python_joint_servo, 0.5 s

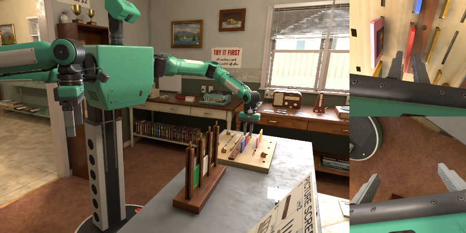R joints 104 81 -94 123 -83 97 -12, 436 -410 321, 0 0 -100, 82 -58 0, 110. L joints 74 76 -95 94 85 -70 -55, 521 537 91, 0 0 -100, -96 -28 0, 20. Torso joints 723. Base. Camera 1106 -704 527, -66 71 -25, 73 68 1
right.servo_j([1.821, 1.419, -1.643, 2.150, -1.445, 1.695, -0.217])
right.gripper.move(0.110)
left.servo_j([1.294, 1.322, -1.657, 1.636, 1.477, -1.218, -0.957])
left.gripper.move(0.020)
torso.move(0.723)
base.move(0.000, 0.000, 0.000)

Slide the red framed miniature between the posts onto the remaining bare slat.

left.servo_j([1.293, 1.320, -1.656, 1.635, 1.477, -1.218, -0.957])
left.gripper.move(0.000)
